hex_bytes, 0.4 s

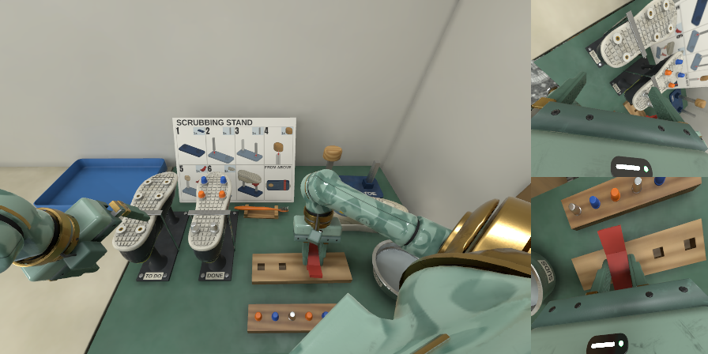R 125 556 289, -1 94 -34, -100 1 6, 29. L -275 364 226, 3 87 50, 67 -39 64, 110. Base. Head -38 42. Camera 1425, 0 67 74, 100 0 0

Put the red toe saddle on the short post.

8008006AE6D072DA4CD1D800800800800800800000800800800800800
